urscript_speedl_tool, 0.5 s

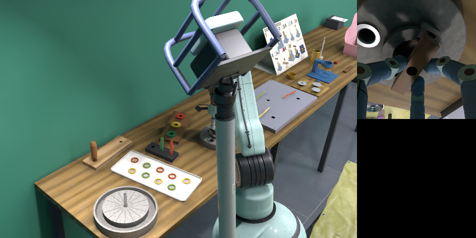R 231 1067 1584, 15 98 12, 58 -19 79, 21, tips 0 -21 146, 14 10 145, -14 10 145. Base. Camera 1140, 2 54 84, 100 -4 0

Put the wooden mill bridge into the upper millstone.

speedl(in_tool([0.007, -0.004, 0.010, 0.01, 0.01, -0.04]), a=5)
rq_move(243)
set_thumb([0.000, 0.000, 0.000])
set_index([0.000, 0.000, 0.000])
set_middle([0.000, 0.000, 0.000])
set_base([0.000, 0.000, 0.000])
